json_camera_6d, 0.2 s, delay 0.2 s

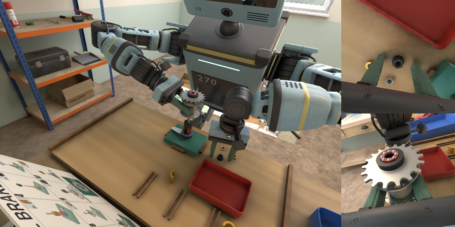R 68 -20 589, 78 60 -16, -51 48 -72, 40. L 169 139 610, -5 80 59, -96 -20 18, 48. Base. Camera 495, 6 -81 -59
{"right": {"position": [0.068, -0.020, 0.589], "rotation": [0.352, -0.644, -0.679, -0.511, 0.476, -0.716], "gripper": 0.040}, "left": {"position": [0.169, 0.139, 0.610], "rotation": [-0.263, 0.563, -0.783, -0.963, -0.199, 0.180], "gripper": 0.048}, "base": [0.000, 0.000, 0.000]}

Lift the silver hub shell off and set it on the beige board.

{"right": {"position": [0.068, -0.064, 0.561], "rotation": [0.348, -0.648, -0.678, -0.512, 0.474, -0.716], "gripper": 0.030}, "left": {"position": [0.170, 0.125, 0.601], "rotation": [-0.267, 0.562, -0.783, -0.962, -0.201, 0.184], "gripper": 0.048}, "base": [0.000, 0.000, 0.000]}
